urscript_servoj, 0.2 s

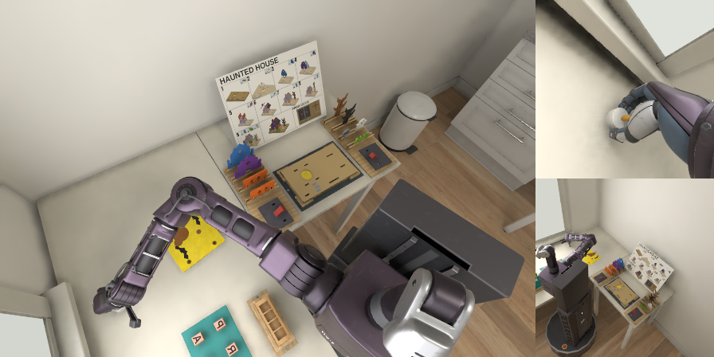R joints -38 94 18 100 50 -53 63, 429 -513 12, -7 -12 -99, 83 -56 0, 34, tips 13 14 105, 20 60 106, 5 60 106, -8 34 55, -18 33 50. Torso joints 551. Base. Camera 247 -138 921, -40 -31 -86, -66 75 3
servoj([-0.6671, 1.6400, 0.3133, 1.7452, 0.8708, -0.9334, 1.1010])
rq_move(148)
set_thumb([0.013, 0.014, 0.105])
set_index([0.020, 0.060, 0.106])
set_middle([0.005, 0.060, 0.106])
set_ring([-0.008, 0.034, 0.055])
set_little([-0.018, 0.033, 0.050])
set_torso([0.551])
set_base([0.000, 0.000, 0.0000])

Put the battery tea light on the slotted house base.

rq_move(200)
set_thumb([0.013, 0.025, 0.103])
set_index([0.020, 0.056, 0.105])
set_middle([0.005, 0.058, 0.105])
set_ring([-0.008, 0.034, 0.053])
set_little([-0.017, 0.033, 0.048])
set_base([0.000, 0.000, 0.0001])
